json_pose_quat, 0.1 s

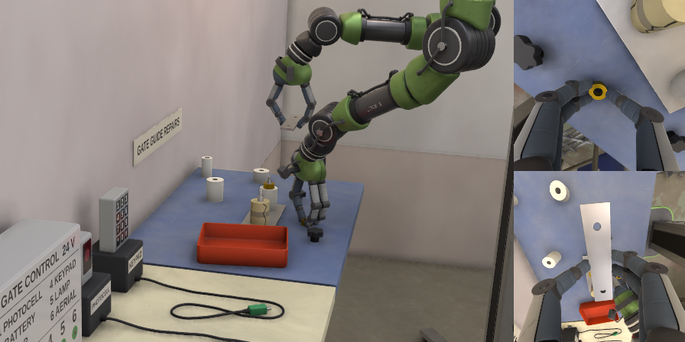R 435 -149 197, -3 0 -100, -100 0 3, 25, tips 0 -20 144, 12 22 146, -12 22 146. L 364 21 18, -3 3 -100, 70 -71 -4, 18, tips 0 18 145, 12 -18 147, -12 -16 146. Base. Camera 161 1812 633, 17 -95 -27, -98 -19 4
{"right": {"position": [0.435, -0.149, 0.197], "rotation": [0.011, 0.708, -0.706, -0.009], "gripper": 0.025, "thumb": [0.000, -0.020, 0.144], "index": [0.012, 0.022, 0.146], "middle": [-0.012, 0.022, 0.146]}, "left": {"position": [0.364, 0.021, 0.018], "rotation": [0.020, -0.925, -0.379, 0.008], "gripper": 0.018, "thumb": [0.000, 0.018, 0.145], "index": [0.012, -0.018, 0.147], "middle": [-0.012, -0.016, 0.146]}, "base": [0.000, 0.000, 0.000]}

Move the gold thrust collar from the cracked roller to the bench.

{"right": {"gripper": 0.010, "thumb": [0.000, 0.009, 0.130], "index": [0.012, -0.006, 0.134], "middle": [-0.012, -0.004, 0.135]}, "left": {"position": [0.364, 0.021, 0.017], "rotation": [0.022, -0.927, -0.376, 0.008], "gripper": 0.021, "thumb": [0.000, 0.020, 0.145], "index": [0.012, -0.020, 0.147], "middle": [-0.012, -0.019, 0.146]}}
